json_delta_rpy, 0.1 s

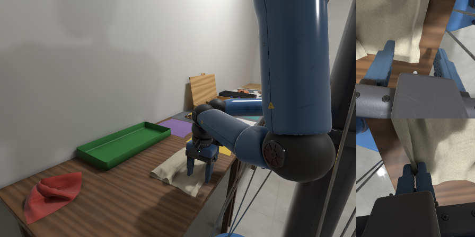R 242 -67 42, -6 0 -100, 100 1 -6, 8. L 229 100 55, 0 0 -100, -100 0 0, 60. Base. Camera -2 626 456, 50 -80 -32, -84 -54 4

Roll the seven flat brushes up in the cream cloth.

{"right": {"position": {"x": -0.5, "y": -0.4, "z": -0.9}, "rotation": {"roll": 0.0, "pitch": -0.3, "yaw": 0.0}, "grip": 0.08}, "left": {"position": {"x": 0.5, "y": 0.0, "z": -2.5}, "grip": 0.57}}
